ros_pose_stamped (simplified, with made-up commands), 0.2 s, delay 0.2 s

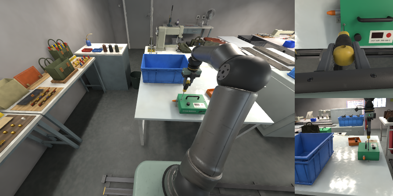R 587 -122 256, 0 0 -100, 5 -100 0, 31. Base. Camera 13 152 703, 69 2 -72, 2 -100 0
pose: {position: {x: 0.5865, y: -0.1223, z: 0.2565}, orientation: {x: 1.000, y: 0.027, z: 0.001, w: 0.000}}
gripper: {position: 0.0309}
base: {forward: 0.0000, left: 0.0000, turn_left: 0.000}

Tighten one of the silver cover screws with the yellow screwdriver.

pose: {position: {x: 0.5876, y: -0.1237, z: 0.2572}, orientation: {x: 0.874, y: 0.485, z: 0.001, w: 0.000}}
gripper: {position: 0.0215}
base: {forward: 0.0000, left: -0.0001, turn_left: 0.000}
